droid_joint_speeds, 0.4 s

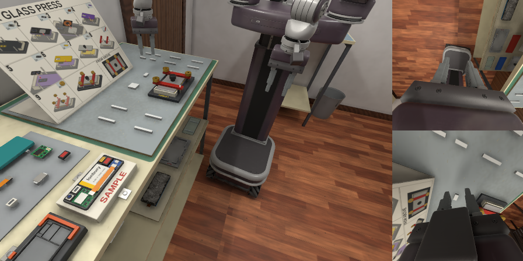R joints 45 33 33 83 1 30 93, 358 -483 934, 1 0 -100, -66 76 -1, 36. L joints -21 31 25 100 1 24 -161, 411 53 947, -1 -1 -100, 0 -100 1, 40. Torso joints 787. Base. Camera 1017 42 1253, -68 -28 -68, -43 90 6

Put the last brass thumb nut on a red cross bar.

[0.66, 0.16, -0.08, -0.18, 0.00, 0.10, -1.91, 0.59, 0.00, 0.00, 0.00, 0.00, 0.00, 0.00, 0.00, 0.58, 0.000, 0.000, 0.000, 0.000]
